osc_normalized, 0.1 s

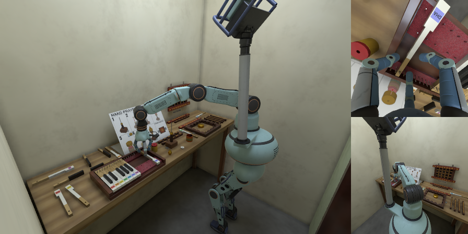R 360 569 68, -3 -3 -100, 0 100 -3, 49, tips 0 -33 147, 28 16 147, -28 16 146. Base. Camera -365 1116 649, 61 -70 -37, -75 -66 1

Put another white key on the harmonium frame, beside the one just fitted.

[-0.001, 0.000, 0.046, 0.000, 0.000, 0.000, 0.31, 0.000, 0.000, 0.000, 0.000, 0.000, 0.000, 0.000, 0.000, 0.000, 0.000, 0.000, 0.000]
